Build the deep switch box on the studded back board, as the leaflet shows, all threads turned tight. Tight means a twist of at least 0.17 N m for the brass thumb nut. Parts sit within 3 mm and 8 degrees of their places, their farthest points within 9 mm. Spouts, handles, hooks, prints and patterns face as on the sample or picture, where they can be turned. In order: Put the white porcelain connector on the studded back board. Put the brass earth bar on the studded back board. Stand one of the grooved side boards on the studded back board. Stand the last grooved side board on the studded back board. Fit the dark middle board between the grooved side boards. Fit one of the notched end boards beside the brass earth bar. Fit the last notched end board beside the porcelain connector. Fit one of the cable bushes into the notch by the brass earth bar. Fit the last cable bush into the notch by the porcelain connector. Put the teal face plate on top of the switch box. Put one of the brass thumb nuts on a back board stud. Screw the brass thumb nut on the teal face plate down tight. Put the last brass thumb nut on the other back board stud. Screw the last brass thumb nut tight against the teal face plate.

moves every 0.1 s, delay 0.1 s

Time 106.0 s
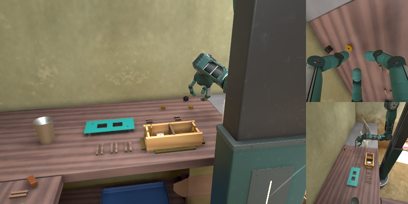C523 R558606519493591540433525430035t500474653i522513652m478513653e574560421

R557525504485522502500
R556529501482521502500
R550526499481520501500
R538517499481515500500
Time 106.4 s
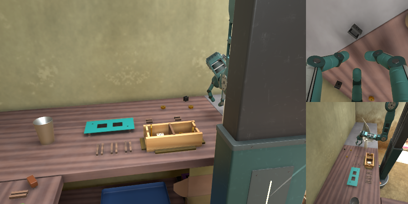C523 R582616520498598519414508450035t500474653i522513652m478513653e567562431

R524509499483509500500
R511503500490504500500
R503500499496502499500
hold
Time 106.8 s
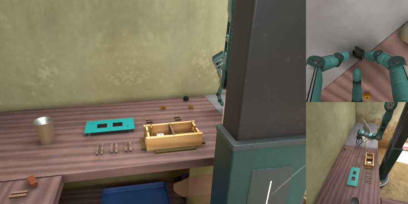C523 R591620519499600500408499461035t500474653i522513652m478513653e568561446

hold
hold
hold
R500501501
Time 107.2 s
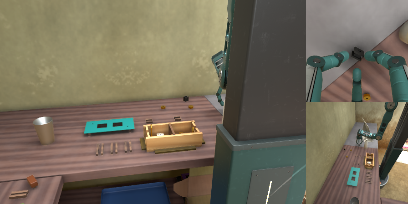C523 R591620519500600500408500461035t500474653i522513652m478513653e568561446

R500500501
R500500501
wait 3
R500500500
R499501499
R499503499
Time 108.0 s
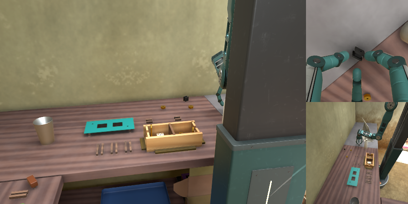C523 R591620519500600500408500461035t500474653i522513652m478513653e568561446

R500506499
R500511500
R500515500t500504500i498499500m503498500
R500513500t500506500i496498500m505497500
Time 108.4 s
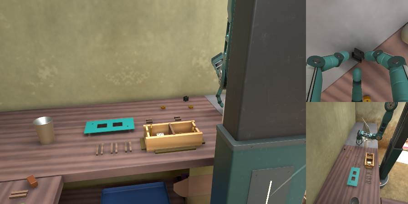C523 R591623519500600500408500461035t500474653i522513652m478513653e568561446

R500509500t500506500
Rt500506500i496498500m505497500
R500501500t500506500i496498500m505497500
Rt500506500i496498500m505497500
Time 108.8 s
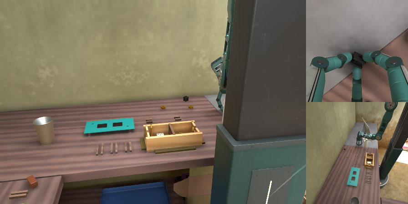C523 R591627519500600500408500461024t500481653i519511652m483510653e568561446

Rt500506499i496497500m505497499
Rt500504498i496498498m505497497
Rt500509495i489494494m512493493
Rt500514492i482490489m518490489
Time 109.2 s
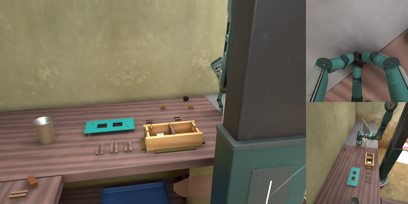C523 R591627519500600500408500461017t500485653i516509653m485508653e568561446

Rt500515492i481489489m519489488
hold
hold
R500497500
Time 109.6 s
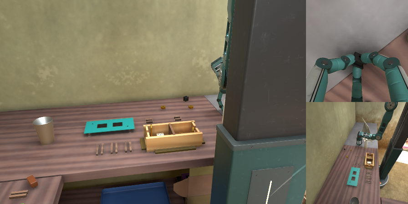C523 R591627519500600500408500461014t500487651i515509652m486508652e568561446

R500493500
R500488500
R500485500
R500486500
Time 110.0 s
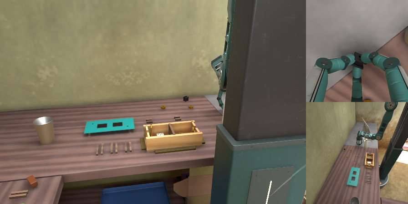C523 R591624519500600500408500461014t500487651i515509652m487508652e568561446

R500491500
R500496500
hold
hold
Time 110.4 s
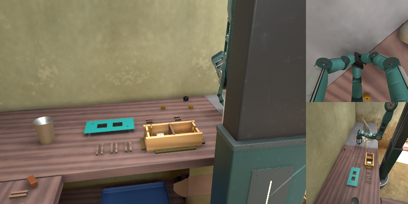C523 R591620519500600500408500461014t500487651i515509652m487508652e568561446

R493493499506496498500
R484484498512492496500t500512494i481490489m520490488
R471474495515487494500i481491489m520490488
R461468493515482493500i481491489m520490488
